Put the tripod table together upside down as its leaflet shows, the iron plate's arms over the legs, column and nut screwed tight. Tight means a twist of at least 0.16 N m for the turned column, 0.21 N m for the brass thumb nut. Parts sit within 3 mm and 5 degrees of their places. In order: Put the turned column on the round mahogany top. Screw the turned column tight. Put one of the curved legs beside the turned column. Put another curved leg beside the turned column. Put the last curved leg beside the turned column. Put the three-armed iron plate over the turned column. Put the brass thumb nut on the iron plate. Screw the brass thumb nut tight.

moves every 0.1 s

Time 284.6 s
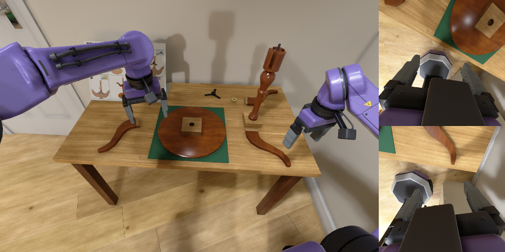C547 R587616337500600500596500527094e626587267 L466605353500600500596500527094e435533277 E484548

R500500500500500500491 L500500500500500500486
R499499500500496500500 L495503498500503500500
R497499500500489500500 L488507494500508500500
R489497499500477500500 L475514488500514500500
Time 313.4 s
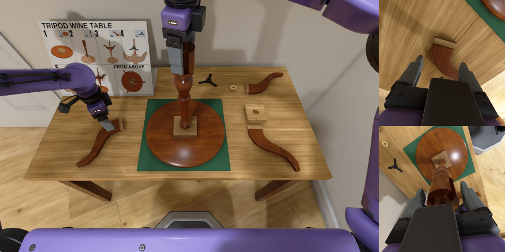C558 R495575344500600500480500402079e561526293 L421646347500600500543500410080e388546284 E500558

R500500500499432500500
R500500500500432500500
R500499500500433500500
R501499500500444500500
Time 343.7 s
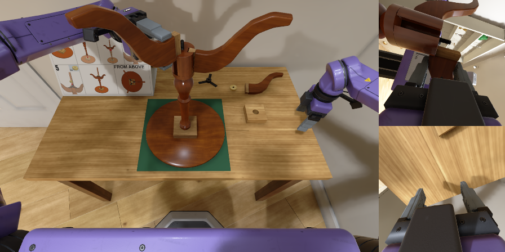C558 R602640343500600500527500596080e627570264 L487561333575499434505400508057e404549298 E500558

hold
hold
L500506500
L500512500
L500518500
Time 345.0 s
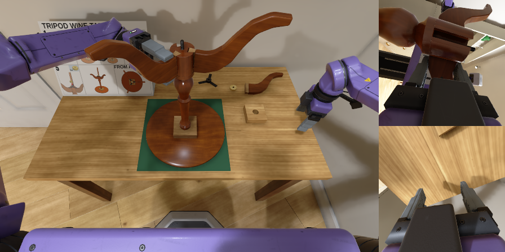C558 R602640343500600500527500596080e627570265 L487573334575498434505400508057e405553300 E500558

L500501499500500500523
hold
L500501500
hold
hold
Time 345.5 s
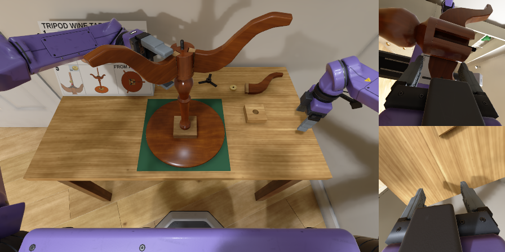C558 R602640343500600500527500596080e627570265 L487574333575498434505400508080e404553300 E500558

L496500503
L492500507
L486500512
L481500515
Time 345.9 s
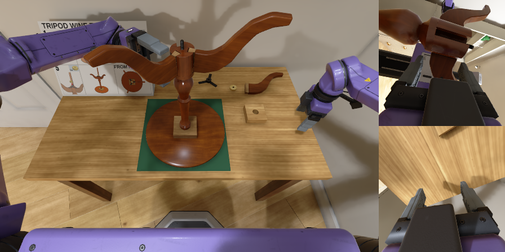C558 R602640343500600500527500596080e627570265 L484574336575498434505400508080e405554300 E500558

L478499512501498500500
L477498504503495500500
L473495486503495500500
L470492470502496500500
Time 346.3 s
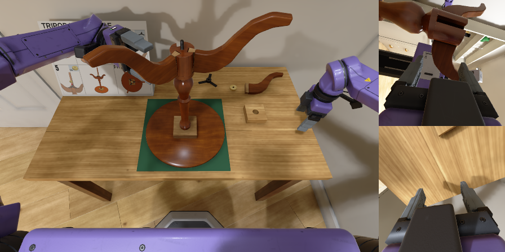C558 R602640343500600500527500596080e627570264 L475573336578500438505400505080e399554297 E500558

L473490463500501500500
L480491465498504500500
L488494474497506500500
L494497483497505500500
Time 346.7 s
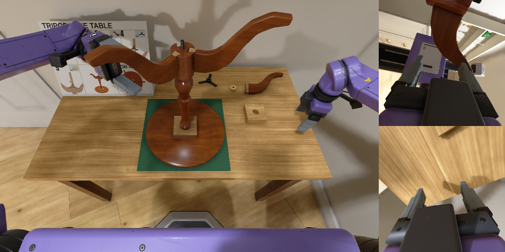C558 R602640343500600500527500596080e627570265 L468570324576499435505400507080e388551288 E500558

L497498491
hold
hold
hold
B501500501
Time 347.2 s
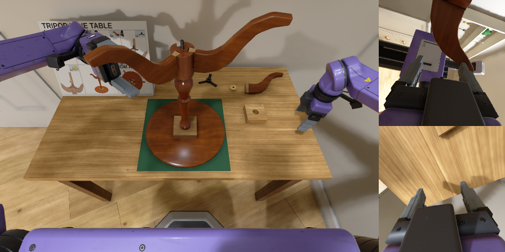C558 R602640343500600500527500596080e627570265 L467570323575498434505400508080e388552287 E500558

B509500506
B523500515
R499501502500500500500 B538501524
B549501530
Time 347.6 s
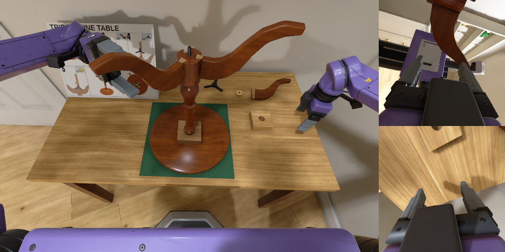C557 R602639344500600500527500596080e627570266 L467569323575498434505400508080e387552288 E500558

R499502503 B555501534
R499500501 B555501535
B549501534
B539501527
